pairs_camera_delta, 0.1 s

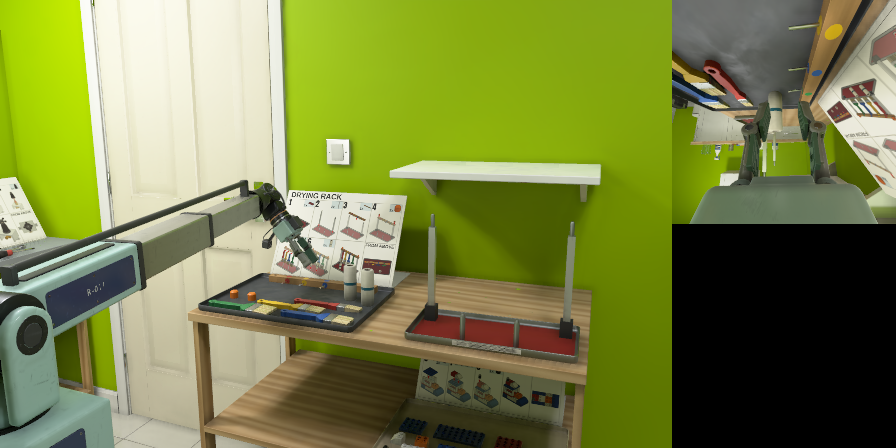R -78 105 1723, 59 80 -11, 41 -18 89, 36. Base. Camera 1337, -2 -98 -19

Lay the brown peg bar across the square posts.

position x=+1 y=+16 z=+53 rotation rx=+4.5 ry=-2.5 rz=+9.5 | base forward=+0 left=+0 turn_left=+0.0
